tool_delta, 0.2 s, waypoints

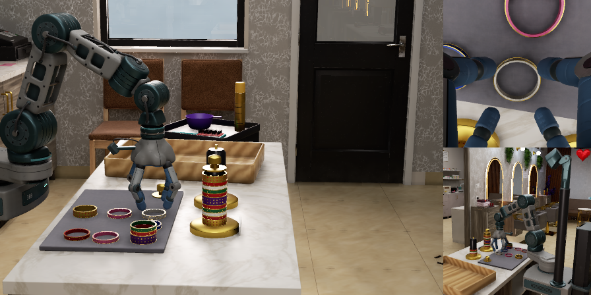R -167 549 1764, 0 100 0, 59 0 81, 66, tips 0 -43 157, 42 0 157, 0 42 157, -42 0 157. Base. Camera 1494, 0 23 97, 100 0 0

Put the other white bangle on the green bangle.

R500501517500500500499t500500500i500500500m500500500r500500500 B500500500
